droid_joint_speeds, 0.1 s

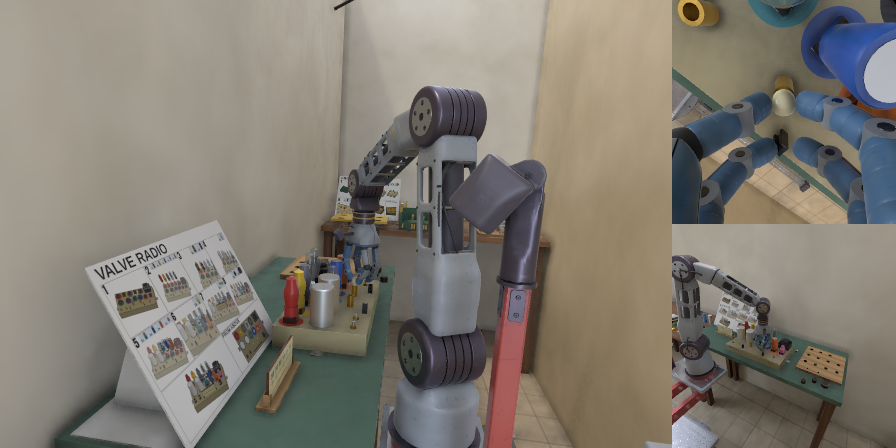R joints 61 0 119 0 61 -17, 507 -342 83, 0 0 -100, 71 -70 0, 14, tips 18 -15 146, 18 15 147, -18 14 146, -18 -13 146. Torso joints 217. Base. Camera 406 777 426, 15 -97 -18, -99 -16 4

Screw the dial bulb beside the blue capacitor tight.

[0.00, -0.08, 0.09, 0.00, -0.02, 2.13, 1.00, 0.000, 0.042, -0.009, 0.000, -0.061, -0.019, 0.000, -0.066, -0.021, 0.000, 0.057, -0.020, 0.000, 0.000, 0.000, 0.00]
